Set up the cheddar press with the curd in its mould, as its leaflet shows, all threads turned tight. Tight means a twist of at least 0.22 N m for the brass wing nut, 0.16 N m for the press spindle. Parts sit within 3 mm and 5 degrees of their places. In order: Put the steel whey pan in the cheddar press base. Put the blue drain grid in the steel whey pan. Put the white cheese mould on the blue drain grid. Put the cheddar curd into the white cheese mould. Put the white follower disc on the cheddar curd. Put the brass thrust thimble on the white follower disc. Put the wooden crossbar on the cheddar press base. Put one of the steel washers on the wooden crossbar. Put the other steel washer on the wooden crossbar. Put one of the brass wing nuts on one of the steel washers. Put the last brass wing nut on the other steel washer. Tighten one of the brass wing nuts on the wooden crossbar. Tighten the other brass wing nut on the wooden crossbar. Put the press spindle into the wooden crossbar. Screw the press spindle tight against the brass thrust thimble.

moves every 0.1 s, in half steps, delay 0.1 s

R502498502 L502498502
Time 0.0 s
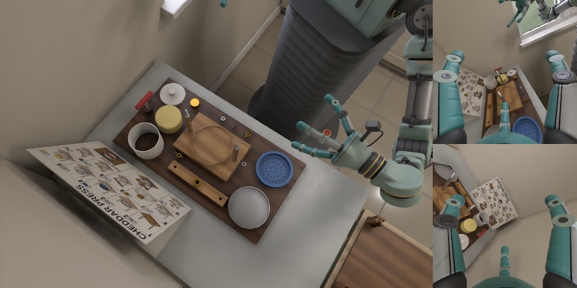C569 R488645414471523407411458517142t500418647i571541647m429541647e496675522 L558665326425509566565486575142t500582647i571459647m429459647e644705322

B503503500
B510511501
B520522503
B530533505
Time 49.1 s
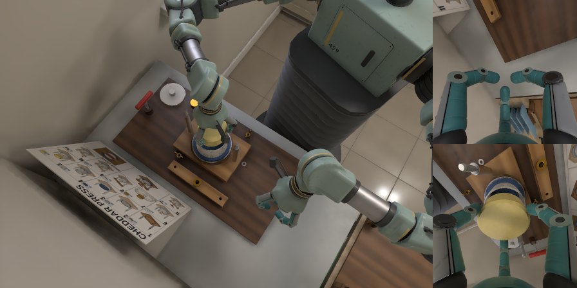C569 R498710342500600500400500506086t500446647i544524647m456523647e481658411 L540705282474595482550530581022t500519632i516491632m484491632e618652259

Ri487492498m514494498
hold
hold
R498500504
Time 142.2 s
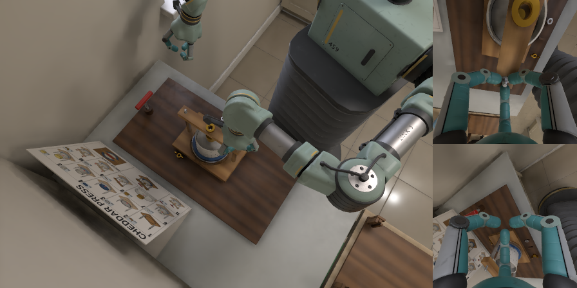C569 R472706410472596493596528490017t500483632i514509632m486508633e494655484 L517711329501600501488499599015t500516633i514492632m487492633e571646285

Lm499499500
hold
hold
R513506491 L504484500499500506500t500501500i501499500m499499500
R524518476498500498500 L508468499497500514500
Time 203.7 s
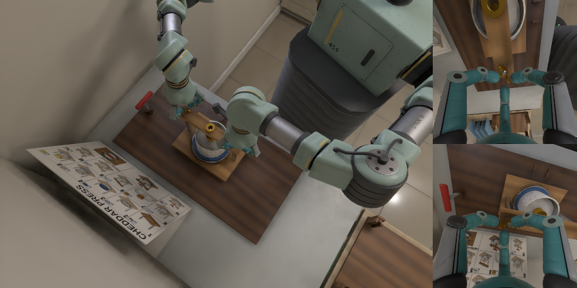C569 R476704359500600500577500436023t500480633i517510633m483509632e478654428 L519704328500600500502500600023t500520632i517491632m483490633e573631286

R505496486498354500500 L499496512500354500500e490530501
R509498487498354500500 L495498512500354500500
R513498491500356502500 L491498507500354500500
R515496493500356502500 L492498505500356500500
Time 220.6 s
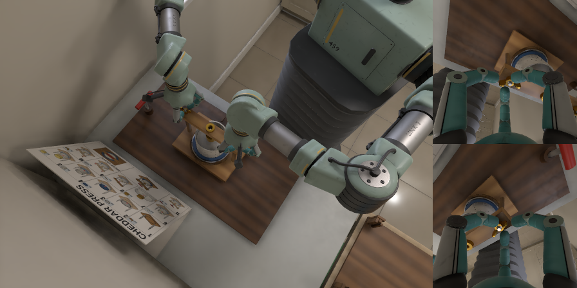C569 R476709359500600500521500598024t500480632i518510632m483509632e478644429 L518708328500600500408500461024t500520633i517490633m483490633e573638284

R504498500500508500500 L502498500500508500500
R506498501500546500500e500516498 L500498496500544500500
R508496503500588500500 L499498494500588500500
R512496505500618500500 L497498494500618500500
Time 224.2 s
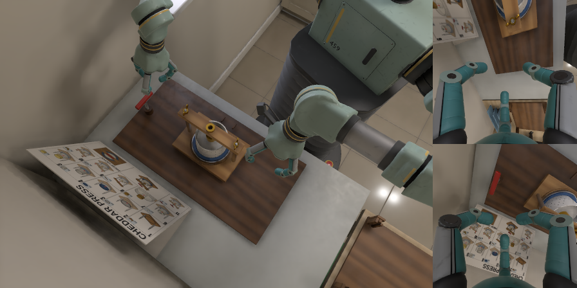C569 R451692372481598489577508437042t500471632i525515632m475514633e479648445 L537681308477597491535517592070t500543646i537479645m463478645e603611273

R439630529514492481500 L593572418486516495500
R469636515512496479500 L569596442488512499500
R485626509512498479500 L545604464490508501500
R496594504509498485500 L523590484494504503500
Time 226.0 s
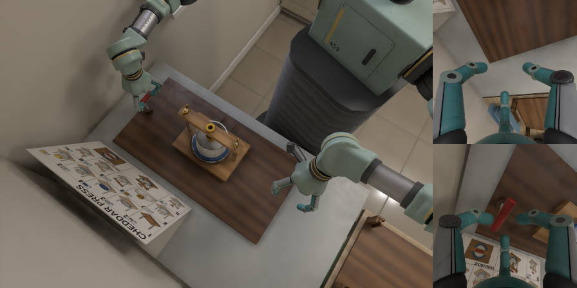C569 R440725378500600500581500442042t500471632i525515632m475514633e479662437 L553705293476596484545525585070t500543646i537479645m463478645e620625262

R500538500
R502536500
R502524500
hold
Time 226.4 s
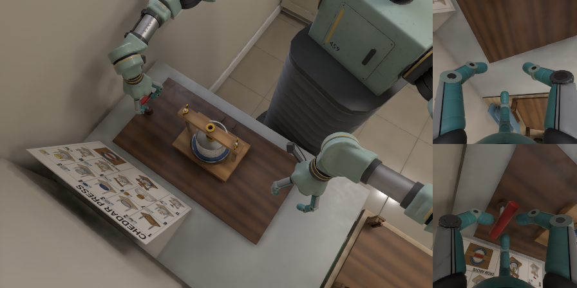C569 R440731378500600500581500442042t500471632i525515632m475514633e479665436 L553705292476596484545525585070t500543646i537479645m463478645e620625262

hold
hold
R504496500t500505500i497498500m504498500
Rt500506500i496497500
Rm505498500
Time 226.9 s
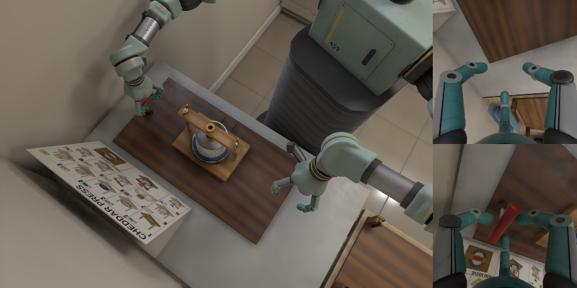C569 R440733377500600500581500442041t500471632i525514632m475514633e480666436 L553705293476596484545525585070t500543646i537479645m463478645e620625262

Rt500503500i496498500m505497500
Rt500502500i496498500m504497500
Rt500502500i496498500m504497500
Rt500503500i496498500m505497500
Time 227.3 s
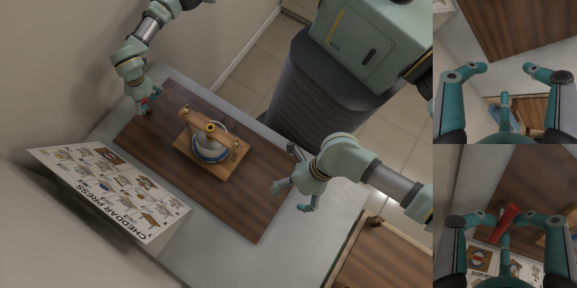C569 R440733377500600500581500442029t500477632i520511632m481511633e480666436 L553705293476596484545525585070t500543646i537479645m463478645e620625262

Rt500504500i496498500
Rt500499500i496497500m505497499
Ri496497500m505497499
Ri496497499m505496499
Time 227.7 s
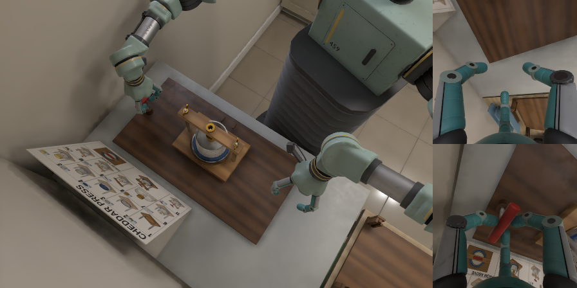C569 R440733377500600500581500442023t500479633i516510633m485510633e480666436 L553705293476596484545525585070t500543646i537479645m463478645e620625262

Ri495497500m500499500
hold
Ri496497500
Ri495497499
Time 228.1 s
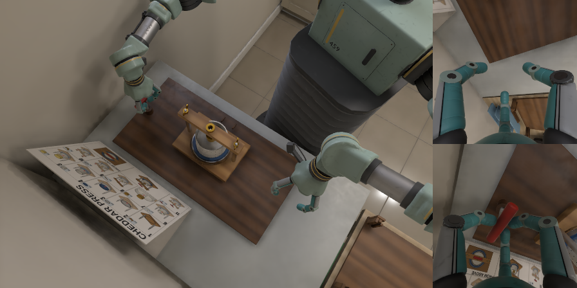C569 R440733377500600500581500442019t500476633i512507633m487508633e480666436 L553705293476596484545525585070t500543646i537479645m463478645e620625262

Ri495496499
Ri495496499
Ri495496499
Rt500504498i498497497m503499498
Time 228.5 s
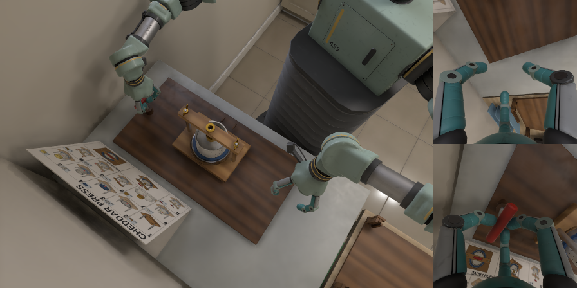C569 R440733377500600500581500442018t500475633i508506634m486508633e480666436 L553705293476596484545525585070t500543646i537479645m463478645e620625262

Rt500507497i495496494m506497496
Rt500510496i492494492m509495494
Ri492493492m508495495
Rt500509496i492492493
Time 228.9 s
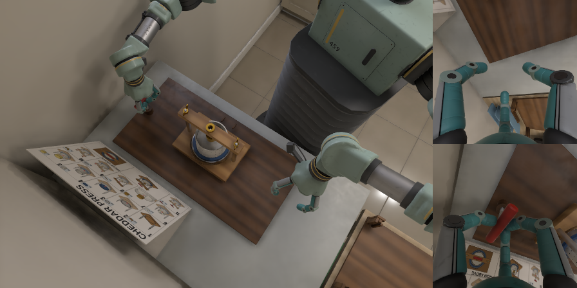C569 R440733377500600500581500442013t500477633i506507632m491507631e480666436 L553705293476596484545525585070t500543646i537479645m463478645e620625262

Rm504496497
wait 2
R504482500
R504462500i494491493m504496497
R506428501500498500500
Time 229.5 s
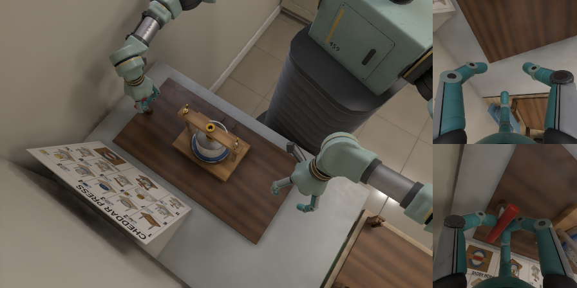C569 R440732377500600500581500442011t500478633i505507632m492506630e480666436 L553705293476596484545525585070t500543646i537479645m463478645e620625262

R514398501502492500500
R540374501500478500500
R570370502500462500500
R606386503500442500500
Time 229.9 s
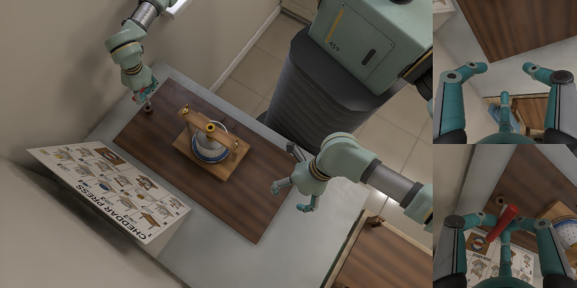C569 R443715377500600500586500448011t500477633i505506632m492506630e479657439 L553705292476596484545525585070t500543646i537479645m463478645e620625262

R630408501500426500500
R645428492502414498500t500510495i495490494m503496498
R649436475502406498500
R641440448502402498500
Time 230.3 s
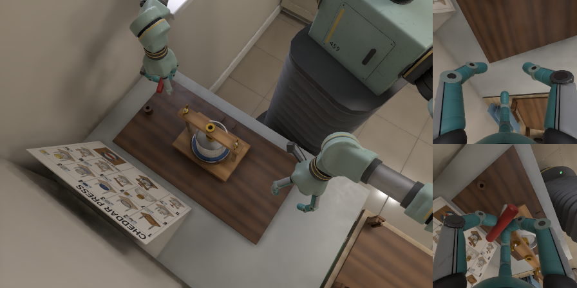C569 R465699377499600500600501490011t500477633i505506632m492506630e479648446 L553705293476596484545526585070t500543646i537479645m463478645e620625262

R629442423500402498500
R609444397500404498500
R592446383500410498500
R578456382500418498500
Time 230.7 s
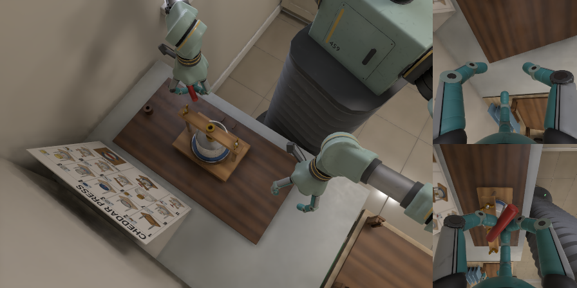C569 R487689363500600500588500548011t500477633i505506632m492506630e478640435 L553705293476596484545525585070t500543646i537479645m463478645e620625262

R565468395498430498500
R546490426498450498500t500510494m502496499
R528504458498470500500
R513510485
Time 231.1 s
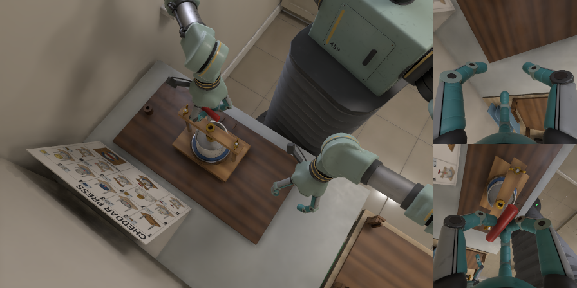C569 R497684345501600500562499578011t500477633i505506632m492506631e481634415 L554705292476596484545525586070t500543646i537479645m463478645e620625262

hold
hold
hold
hold
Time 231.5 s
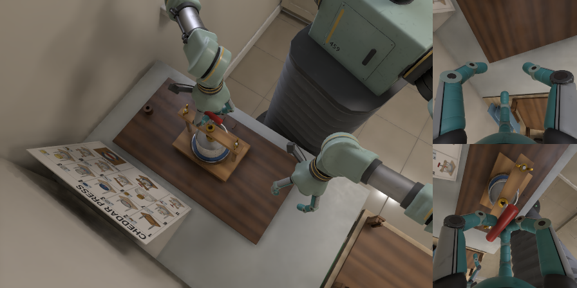C569 R498686344500600500560500580011t500477633i505506632m492506631e482634412 L553705292476596484545525585070t500543646i537479645m463478645e620625262

hold
Rt500511493i496490494m501497499
R500498504500498500500
hold
hold
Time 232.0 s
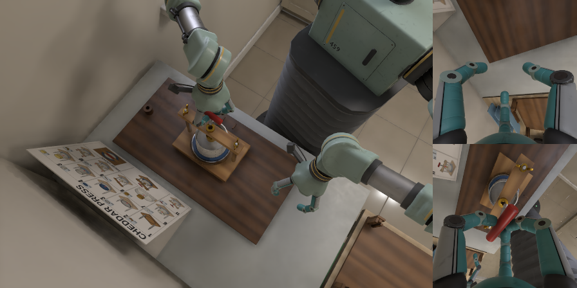C569 R498686344500600500559500581011t500478633i505506632m492506631e481634412 L554705292476596484545525585070t500543646i537479645m463478645e620625262

hold
hold
R502498504492498501500
R501500506486496501500
R501502508480494502500
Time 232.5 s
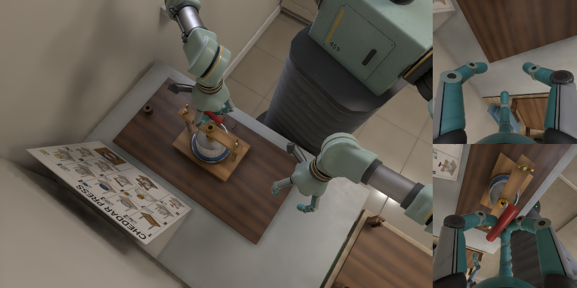C569 R498686344500600498558502581011t500478633i505506632m492506631e481635413 L554705292476596484545525586070t500543646i537479645m463478645e620625262

R501502508482494502500
R501500506486496501500
hold
hold
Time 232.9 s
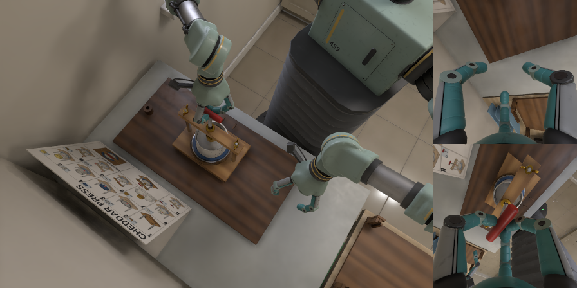C569 R498687345500599487556511582011t500478633i505506632m492506631e480638419 L553705293476596484545525585070t500543646i537479645m463478645e620625262

hold
R502500502
R504504502500498500500 L502498502
R504508502
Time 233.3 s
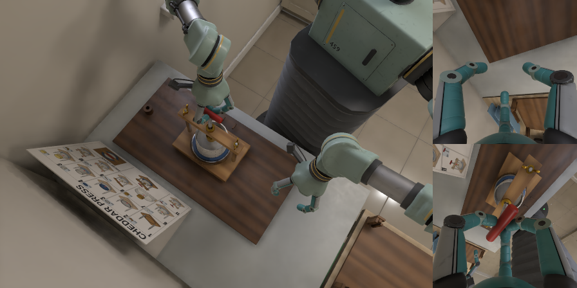C569 R498687345500599487556511582011t500478633i505506632m492506631e480639419 L554705292476596484545525586070t500543646i537479645m463478645e620625262

R504510500i496490495m500497500
R502510500
R502510500
R502510502
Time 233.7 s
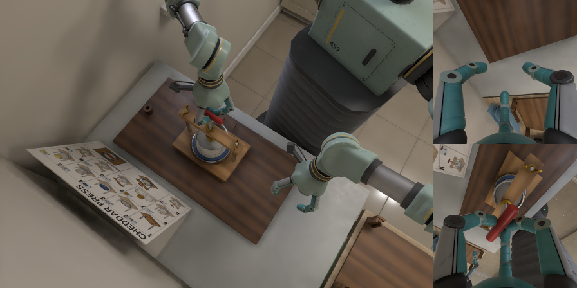C569 R498689344500599488555510583011t500478633i506506633m491506631e479640419 L553705292476596484545525585070t500543646i537479645m463478645e620625262

R502510502
R502510502
R502510502
R502510502
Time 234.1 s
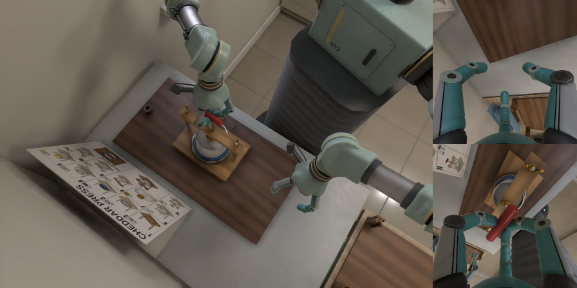C569 R498692344500599487555510583011t500478633i505506633m491506631e479641419 L554705292476596484545525585070t500543646i537479645m463478645e620625262

R502510502
R502510502
R502510502
R502510502
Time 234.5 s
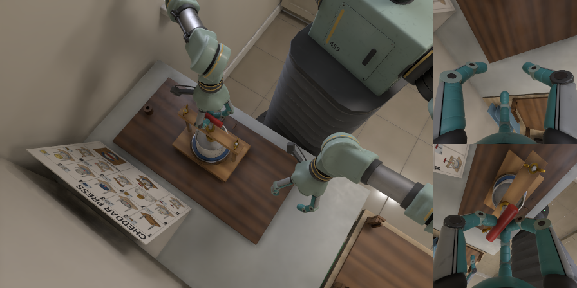C569 R498694344500599487555510583011t500478633i505506633m491506631e479643419 L553705292476596484545525585070t500543646i537479645m463478645e620625262

R502510502
R502510502
R502510502
R502510502
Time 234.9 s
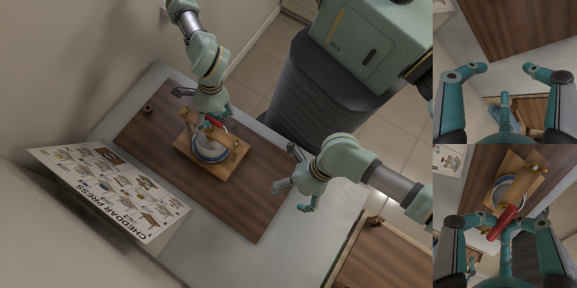C569 R498696344500599488555510583011t500478633i505506633m491506631e479644419 L553705292476596484545525585070t500543646i537479645m463478645e620625262

R502510502
R502510502
R502510502
R502508502
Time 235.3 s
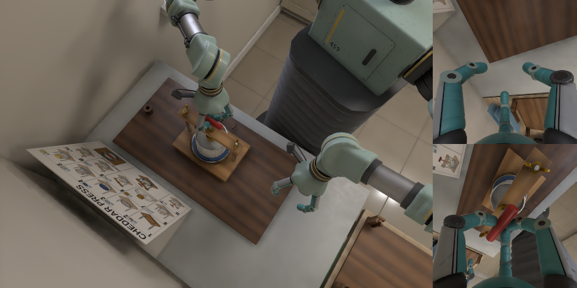C569 R498699344500599487555510583011t500478633i505506633m491506631e479646419 L553705292476596484545525585070t500543646i537479645m463478645e620625262

hold
hold
R502496502
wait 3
R502498502t500509495i496492495m500497500
Rt500504498i498496498m500499500
Rt500499500i501500500m499500500
Rt500498500i502501500m498501500
Rt500497499i503501500m497502500
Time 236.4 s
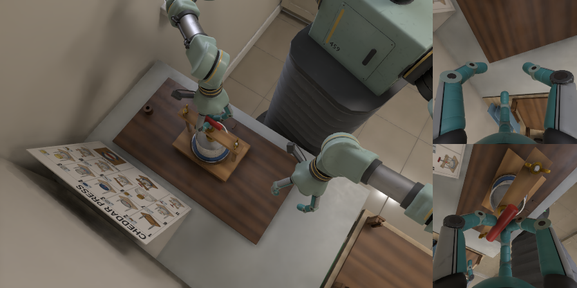C569 R498699345500599487555511583013t500476634i506507633m491506631e479646419 L554705292476596484545525585070t500543646i537479645m463478645e620625262

Rt500497499i504502500m496502500
Rt500491500i517508500m487507501
Rt500489505i526512502m481510504
Rt500481513i528513513m476513514
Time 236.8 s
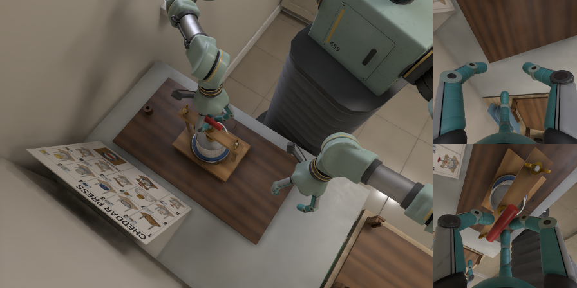C569 R498699345500599487555511583037t500467634i519513633m480512633e479646419 L553705292476596484545525585070t500543646i537479645m463478645e620625262

Rt500477512i526513513m475514514
Rt500484508
Rt500494502
hold
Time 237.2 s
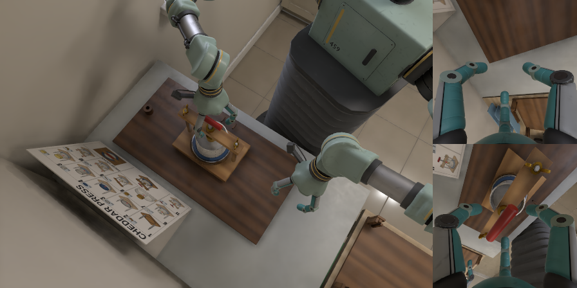C569 R498699345500599487555511583086t500447646i544525646m457525646e479646419 L554705292476596484545525585070t500543646i537479645m463478645e620625262

Rt500502499
Rt500500499m499500500
Rt500500501
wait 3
R509484511514500499500t500500499
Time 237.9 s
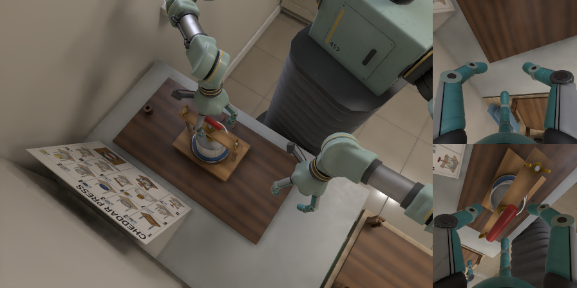C569 R498699345500599487555511583088t500448647i545526646m455526647e479646419 L554705292476596484545525585070t500543646i537479645m463478645e620625262

R512472523524500500500
R498472546524496500500
R484484567514494501500
R493494582504490500500
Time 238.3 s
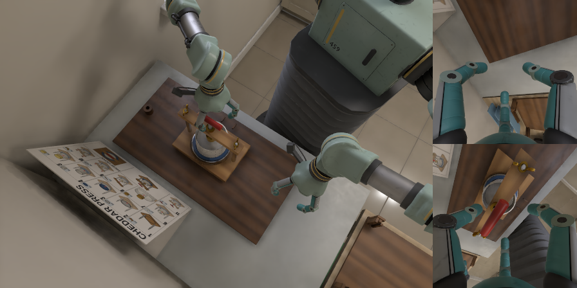C569 R498696351500600499554500584088t500448646i545526646m455526647e479641420 L554706292476596484545525586070t500543646i537479645m463478645e620625262

R521498582500490500500
R555500557500488500500
R574500522500490500500
R572500476502488500500
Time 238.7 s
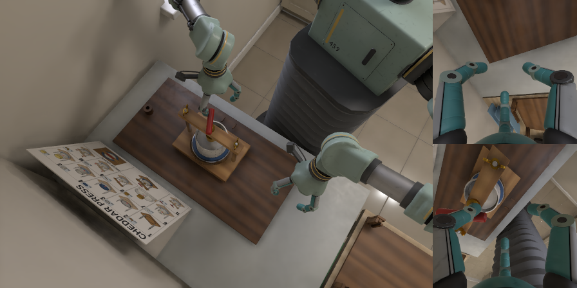C569 R502696362500600499549501587089t500446646i545526646m455526647e478641428 L553705293476596484545525585070t500543646i537479645m463478645e620625262

R551498442502488500500t500503501
R513500423500488498500
R472500425500490498500
R436500454498490500500t500498500
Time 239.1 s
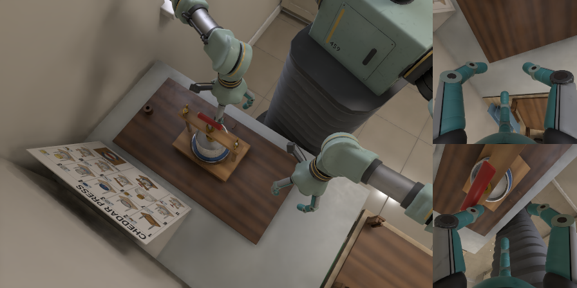C569 R509696352500600500543500590085t500452647i545526646m455526647e480641417 L554705292476596484545525585070t500543646i537479645m463478645e620625262

R416498491498488502500t500496500
R423498536498488502500t500496500
R444500565500490500500t500496500
R485500583500490500500
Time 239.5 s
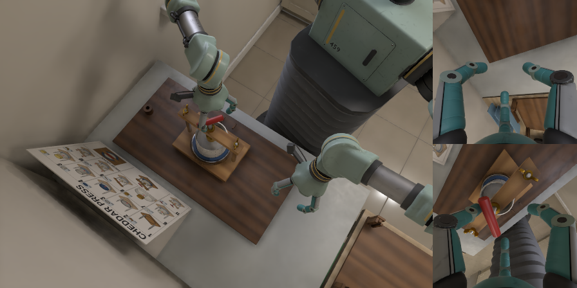C569 R496696351500600500536500593088t500447647i545526646m455526647e480639418 L554706292476596484545525586070t500543646i537479645m463478645e620625262

R523500580500490500500
R558498553500490500500t500502499
R575498516500490500500t500503499
R571500472500488500500t500504499
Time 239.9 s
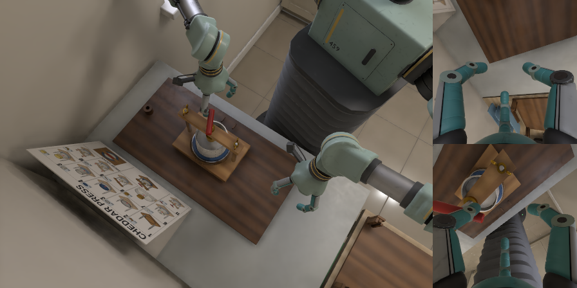C569 R500697363500600499530501595090t500445646i545526646m455526647e479640430 L553705293476596484545525585070t500543646i537479645m463478645e620625262

R551500440500488500500t500503500
R509500422500488500500
R470500425500488500500
R434500454500488500500t500497501
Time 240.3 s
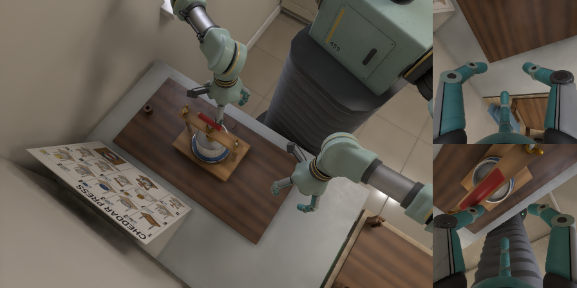C569 R507697353500600500524500597086t500451646i545526646m455526647e479640419 L554705292476596484545525585070t500543646i537479645m463478645e620625262

R418500491500490500500
R423498538498490500500t500496501
R444500567498490500500
R487498583498490502500
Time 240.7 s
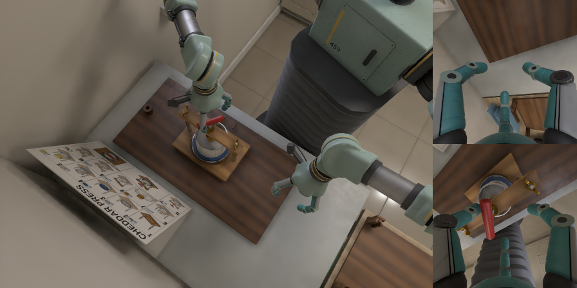C569 R494698352501600500517500599089t500446647i545526646m455526647e480638419 L554706292476596484545525586070t500543646i537479645m463478645e620625262

R525500578500490502500
R562498549500490502500t500503499
R577500513502490500500
R571500468502488498500t500503499
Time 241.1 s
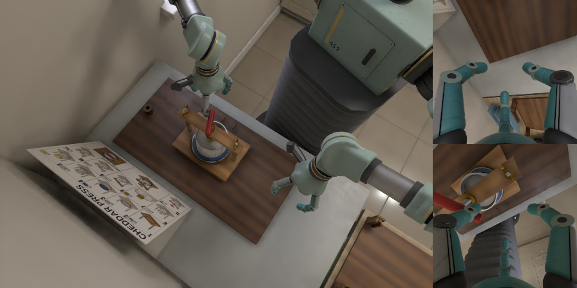C569 R498698363499600499511501599089t500446647i545526646m455526647e479639432 L553705293476596484545526585070t500543646i537479645m463478645e620625262

R548500436502488498500t500502500
R505498420500488500500
R466498427500488500500t500499500
R431498456498490500500t500497500
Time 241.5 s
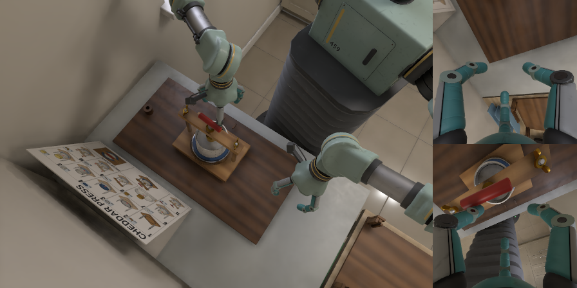C569 R504698353500600500504500600086t500451646i545526646m455526647e479639420 L554705292476596484545525585070t500543646i537479645m463478645e620625262

R418500493498490500500t500496500
R425500538498490500500
R448500570498488502500t500498500
R489500583500490502500
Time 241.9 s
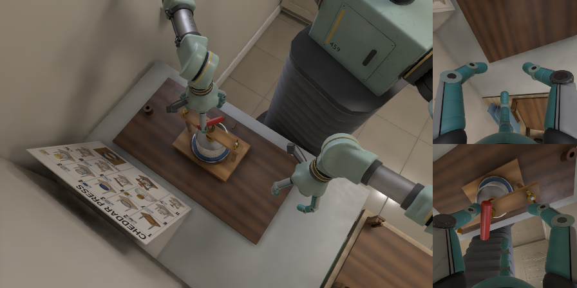C569 R491699352501600500497500600089t500446646i545526646m455526647e480638420 L554706292476596484545525586070t500543646i537479645m463478645e620625262

R528500577500490502500
R562498545500490500500t500503500
R578498509500488500500
R569500464502488500500t500503500
